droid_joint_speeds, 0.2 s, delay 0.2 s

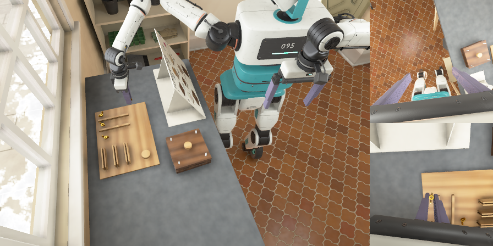R joints 56 133 -92 103 -72 60 -126, 86 -652 912, 0 0 -100, 100 0 0, 14. L joints 122 2 -87 82 -59 98 -97, 368 -57 1165, 0 0 -100, 0 -100 0, 128. Torso joints 382. Base. Camera 832 -431 1769, -56 4 -83, 8 100 -1

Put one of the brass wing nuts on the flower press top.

[-0.18, -0.08, 0.68, 0.44, 0.01, 0.26, 0.36, 1.00, 0.00, 0.01, 0.00, 0.01, 0.00, 0.00, -0.01, 0.00, 0.000, 0.000, 0.000, 0.00]
